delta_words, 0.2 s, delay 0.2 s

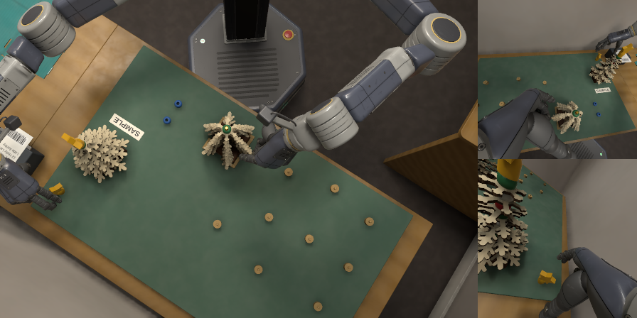R -495 1068 67, 0 100 0, 64 0 -77, 96, tips 15 -12 123, 24 106 124, 6 106 125, -10 40 66, -21 39 60. L 29 902 164, -34 77 54, 36 -42 83, 72, tips 15 13 123, 15 -106 124, 6 -44 74, -10 -40 67, -21 -39 59. Base. Camera 1173, 0 99 12, 100 0 0

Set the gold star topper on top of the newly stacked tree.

R right 3 down 6 near 4 close 25t500518501i500480501m500484500r500500499l500500500 L close 1t500500500i500501500m500500500r500500500l500500500 B500500500
